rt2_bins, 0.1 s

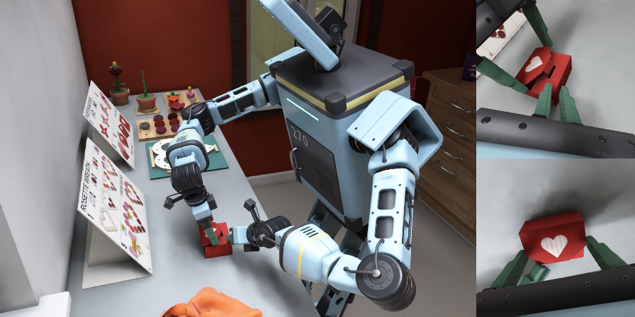R 414 -17 69, -28 3 -96, -16 -99 1, 99. L 363 35 58, 26 -76 -60, -94 -7 -32, 15. Base. Camera 702 914 860, -33 -81 -49, -92 39 -2

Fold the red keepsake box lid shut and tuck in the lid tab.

0 127 128 126 126 117 128 34 128 128 128 128 128 128 223 128 128 128
